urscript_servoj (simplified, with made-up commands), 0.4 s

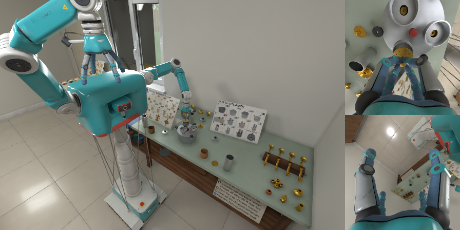R joints 150 56 -106 68 143 -115 -46, 365 -209 787, 0 0 -100, 0 100 0, 126, tips 0 -73 123, 72 0 123, 0 72 123, -72 0 123. L joints 7 97 -45 120 -105 53 -17, 259 490 188, 0 0 -100, 62 -78 0, 6, tips 0 10 122, 9 0 123, 0 -9 123, -10 0 123. Torso joints 600. Base. Camera 873 -486 970, -51 66 -55, 79 61 0
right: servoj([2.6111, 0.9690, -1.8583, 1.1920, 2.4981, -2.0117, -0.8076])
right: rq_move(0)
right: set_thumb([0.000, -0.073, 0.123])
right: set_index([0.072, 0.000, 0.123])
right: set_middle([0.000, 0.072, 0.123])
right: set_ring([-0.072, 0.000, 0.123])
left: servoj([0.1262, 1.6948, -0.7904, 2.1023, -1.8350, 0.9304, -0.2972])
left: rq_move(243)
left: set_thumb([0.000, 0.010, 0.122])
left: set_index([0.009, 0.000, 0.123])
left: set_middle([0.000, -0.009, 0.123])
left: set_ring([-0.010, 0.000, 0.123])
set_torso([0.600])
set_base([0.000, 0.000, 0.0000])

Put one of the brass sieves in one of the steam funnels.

left: servoj([0.1343, 1.6439, -0.8006, 2.0672, -1.8662, 0.9450, -0.2996])
left: rq_move(255)
left: set_thumb([-0.001, -0.014, 0.104])
left: set_index([-0.025, 0.001, 0.094])
left: set_middle([-0.002, 0.025, 0.092])
left: set_ring([0.026, 0.001, 0.090])
set_base([0.000, 0.000, 0.0001])
